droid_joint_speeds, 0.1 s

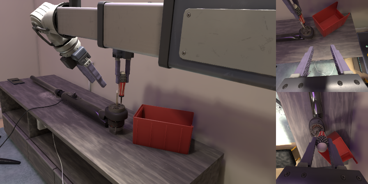R joints 0 177 177 0 -90 -167, 804 -166 241, -1 0 -100, -22 -98 0, 33. L joints 2 118 132 39 -91 89, 699 40 294, -1 -63 -78, -100 1 0, 50. Torso joints 431. Camera 133 440 493, 65 -69 -32, -71 -70 6

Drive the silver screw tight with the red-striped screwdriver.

[-0.01, -0.002, -0.002, 0.00, 0.00, 0.01, 0.99, 0.00, 0.000, -0.001, 0.01, 0.00, 0.00, 0.37, -0.016]
